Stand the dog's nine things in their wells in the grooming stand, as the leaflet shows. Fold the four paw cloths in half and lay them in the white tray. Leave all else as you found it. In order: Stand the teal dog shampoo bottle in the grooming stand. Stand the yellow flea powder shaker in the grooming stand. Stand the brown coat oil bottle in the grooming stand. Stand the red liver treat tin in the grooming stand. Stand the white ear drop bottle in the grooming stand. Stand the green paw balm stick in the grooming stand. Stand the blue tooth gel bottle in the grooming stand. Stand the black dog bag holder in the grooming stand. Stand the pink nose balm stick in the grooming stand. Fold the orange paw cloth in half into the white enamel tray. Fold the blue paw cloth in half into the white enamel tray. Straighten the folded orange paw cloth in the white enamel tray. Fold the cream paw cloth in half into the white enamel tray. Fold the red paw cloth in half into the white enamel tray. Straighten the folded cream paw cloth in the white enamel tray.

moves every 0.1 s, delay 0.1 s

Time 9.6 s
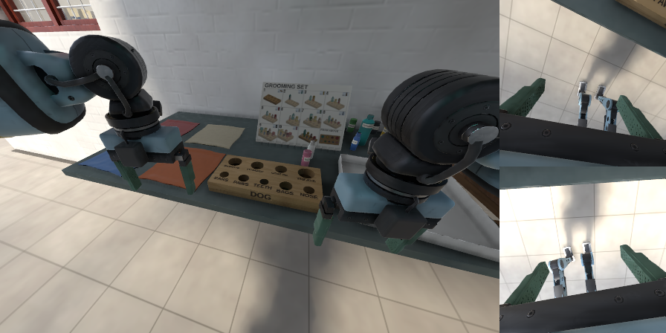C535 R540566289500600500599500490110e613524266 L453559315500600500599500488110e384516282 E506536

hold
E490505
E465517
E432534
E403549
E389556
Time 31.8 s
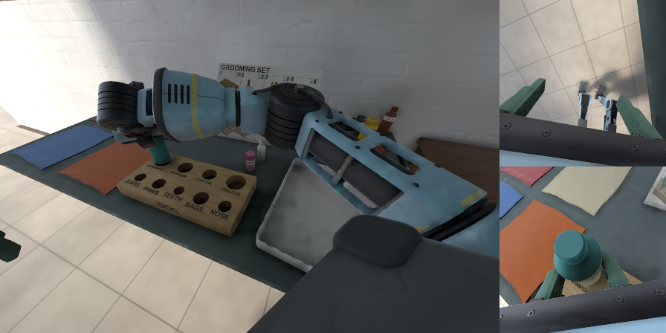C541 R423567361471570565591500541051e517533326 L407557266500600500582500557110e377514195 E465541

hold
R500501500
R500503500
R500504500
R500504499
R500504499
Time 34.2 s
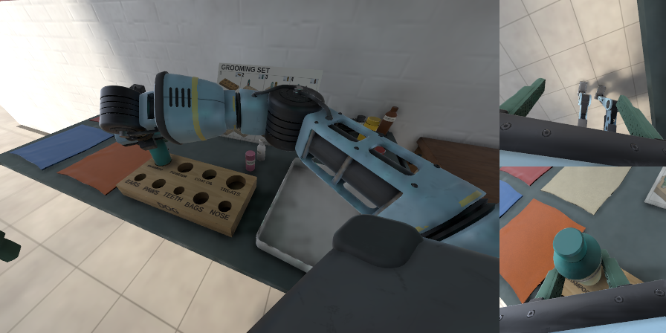C541 R423568361470570565591500541051e517533326 L407557266500600500582500557110e377514195 E465541

R498500502
R499501500
R500502500
R501504500
R501505500
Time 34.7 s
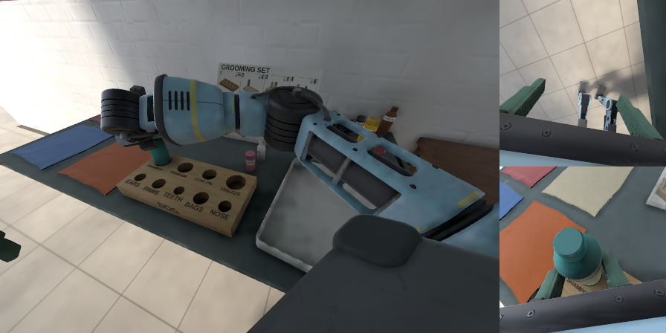C541 R423570362470569566591500541051e516534326 L407557266500600500582500557110e377514195 E465541

R500504500
R500502499
R500500499
hold
hold
R500503500
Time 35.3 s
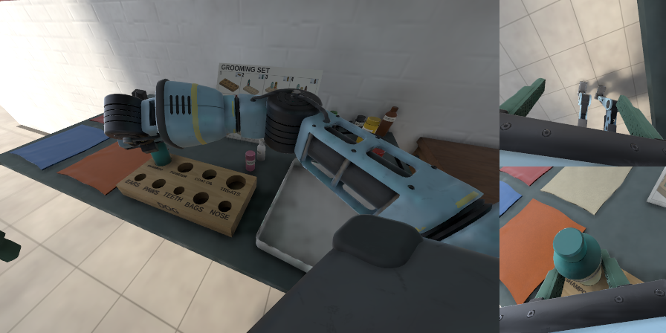C541 R423571362470569566591500541051e516535326 L407557266500600500582500557110e377514195 E465541

R500507500
R500509500
R500508500
R500507499
R500505499
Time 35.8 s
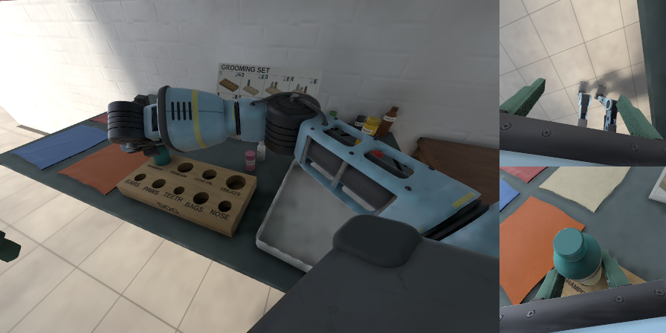C541 R423575362470569566591500541051e516537326 L407557266500600500582500557110e377514195 E465541

R500503500
R500502500
hold
hold
R500502500500500500526
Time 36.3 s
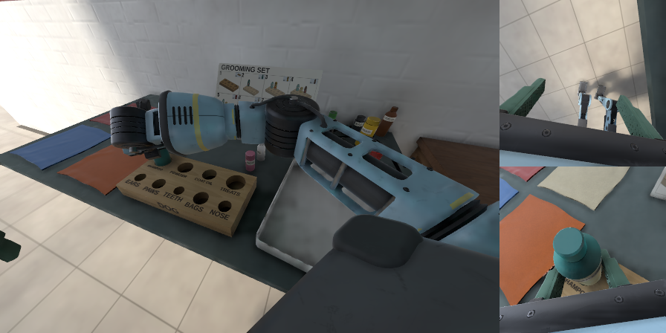C541 R422576362470569566591500541051e516537326 L407557266500600500582500557110e377514195 E465541

hold
hold
hold
hold
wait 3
R503493494
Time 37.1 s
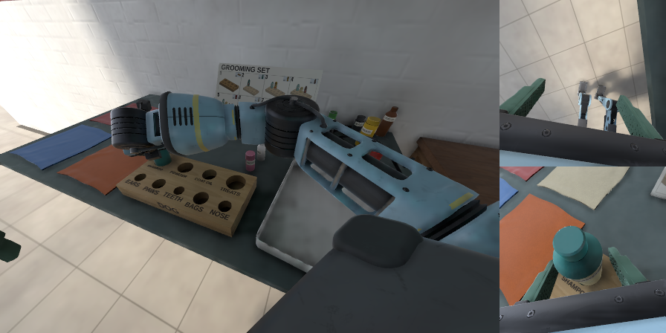C541 R423577362470569566591500541077e516538326 L407557266500600500582500557110e377514195 E465541

R506486486
R509478479
R513473475
R518471475
R523474478499501500500
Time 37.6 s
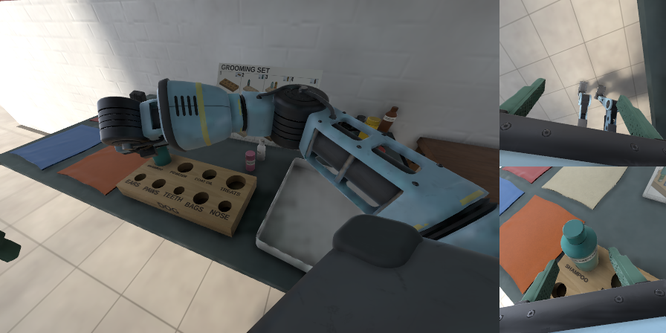C541 R428566352470568566591500541077e521530328 L407557266500600500582500557110e377514195 E465541

R532479487498502500500
R539483495498503499500
R543488501498505498500
R544490502497507499500
R545493503497507499500
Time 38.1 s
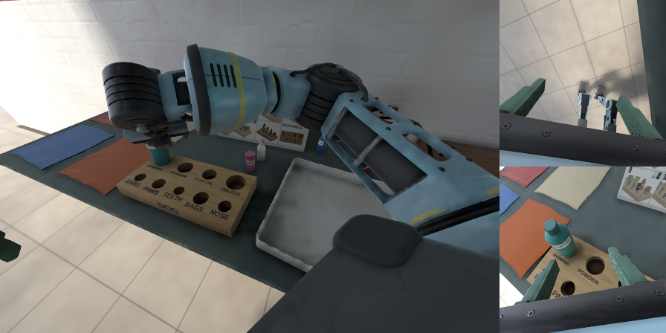C541 R447556347474570566593500536077e537525333 L407557266500600500582500557110e377514195 E465541

R545495504497507499500
R545498504497506499500
R545500504497506499500
R545501503498506499500
R545501503498506499500
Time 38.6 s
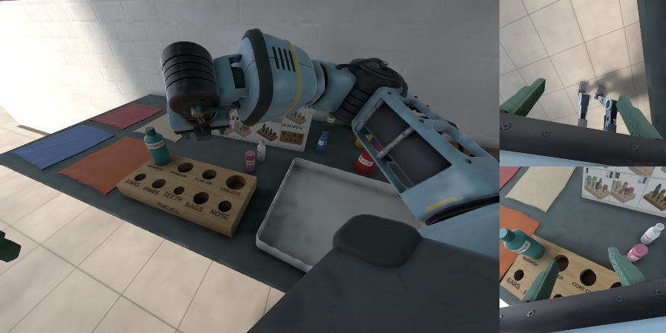C541 R472555349483574565597501525077e557525335 L407557266500600500582500557110e377514195 E465541

R545500504498506499500e537499498
R545501505499506500500
R544501505499506500500
R544501505498505499500
R544501505498505499500
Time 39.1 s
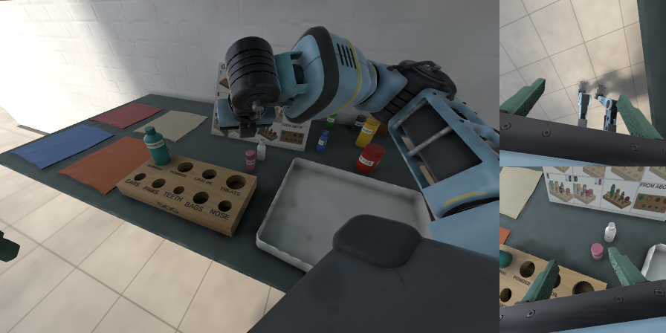C541 R496555351490576565599501514077e578527333 L407556266500600500582500557110e377513195 E465541

R545502505499506500500
R545502506499506500500
R544502506499505499500
R544502507499505499500
R544502507499505500500
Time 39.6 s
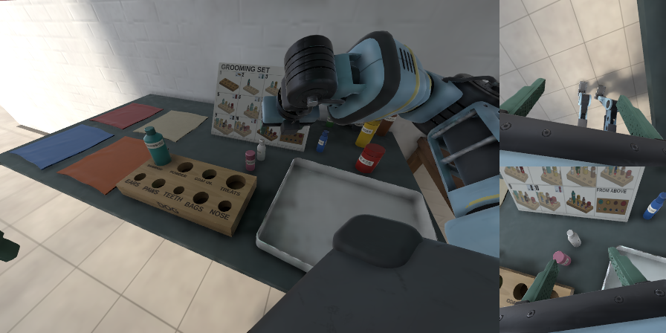C541 R521556354497577564600500505077e600532325 L407556266500600500582500557110e377513195 E465541

R544502508499506500500
R544502509499506500500
R544502509499505500500
R544502509499505499500
R543502510499506499500
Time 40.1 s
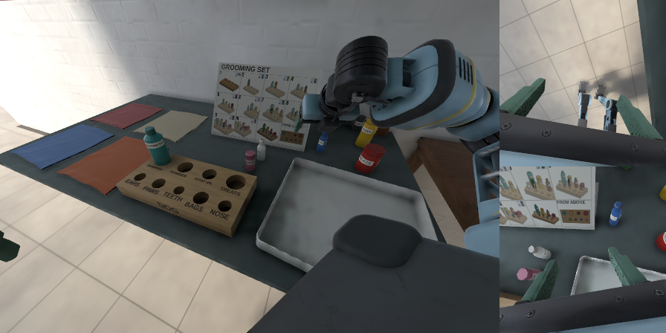C541 R545557359503578562600501495077e618537311 L407556266500600500582500557110e377513195 E465541

R543503512499506500500
R543503512498506500500
R543503513498506500500
R542503514499505500500e514509479 Le500500501
R541504515499505500500
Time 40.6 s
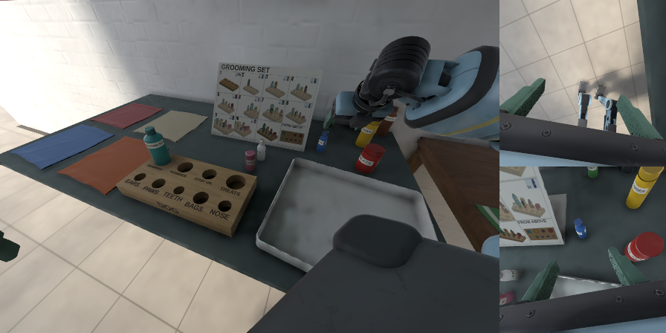C541 R569558366510580559599500484077e628542298 L407556266500600500582500557110e377514195 E465541

R540505517499506500500
R540506519499506500500
R538506521499505500500
R537507522499505500500
R536508524499506500500e501502499
